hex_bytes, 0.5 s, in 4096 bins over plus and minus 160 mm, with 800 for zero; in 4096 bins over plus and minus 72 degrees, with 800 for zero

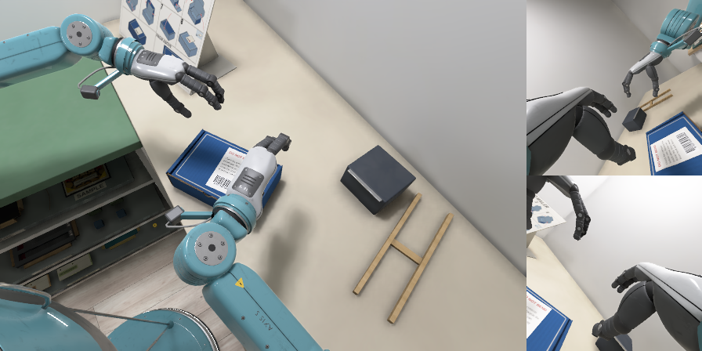R 22 449 283, 32 77 56, 38 -64 67, 73, tips 16 2 125, 21 90 126, 4 91 125. L -115 423 404, 56 82 -14, -79 58 21, 72, tips 15 -3 124, 21 -90 126, 4 -91 125. Base. Camera 644, 2 86 51, 100 -2 0

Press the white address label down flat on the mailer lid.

78382A7A18008008003BB80080080080080080080080080080F82B76D8008008003E4800800800800800800800800800800800800
